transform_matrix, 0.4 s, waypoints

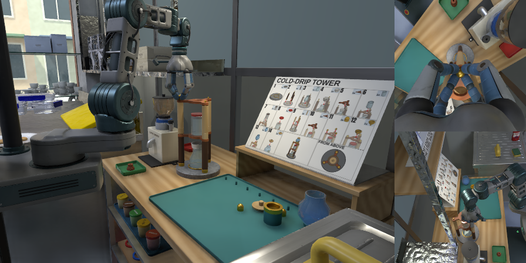R 527 137 1079, 0 0 -100, 99 12 0, 14, tips 0 -16 156, 17 0 156, 0 17 156, -16 0 156. Base. Camera 19 -871 1192, 49 84 -23, 86 -50 0
matrix: -0.118 0.993 0.001 0.527 0.993 0.118 0.002 0.137 0.002 0.001 -1.000 1.079; gripper: 0.014; thumb: 0.000 -0.016 0.156; index: 0.017 0.000 0.156; middle: 0.000 0.017 0.156; ring: -0.016 0.000 0.156
base: 0.000 0.000 0.000

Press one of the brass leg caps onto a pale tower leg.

matrix: -0.118 0.993 0.001 0.527 0.993 0.118 0.002 0.137 0.002 0.001 -1.000 1.077; gripper: 0.001; thumb: 0.000 -0.017 0.156; index: 0.018 0.000 0.156; middle: 0.000 0.018 0.156; ring: -0.017 0.000 0.156
